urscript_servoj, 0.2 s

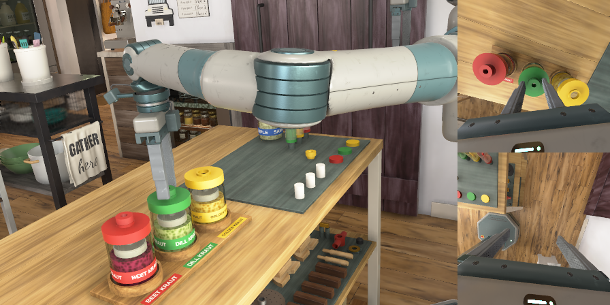R joints 117 86 -81 128 -65 116 -132, 348 -464 278, 0 0 -100, 0 -100 0, 128. L joints 108 70 -103 90 -84 93 -136, 570 552 155, 0 0 -100, 42 -91 0, 45. Torso joints 630. Base. Camera -35 1207 532, 53 -78 -34, -84 -53 -10
servoj([2.0350, 1.4991, -1.4177, 2.2294, -1.1356, 2.0229, -2.3063]) # right
rq_move(0) # right
servoj([1.8785, 1.2241, -1.8001, 1.5640, -1.4645, 1.6298, -2.3746]) # left
rq_move(164) # left
set_torso([0.630])
set_base([0.000, 0.000, 0.0000])

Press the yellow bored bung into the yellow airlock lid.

servoj([2.0345, 1.4999, -1.4182, 2.2298, -1.1364, 2.0221, -2.3071]) # right
servoj([1.9092, 1.2155, -1.7826, 1.5603, -1.4522, 1.6762, -2.3672]) # left
set_base([0.000, 0.000, -0.0004])
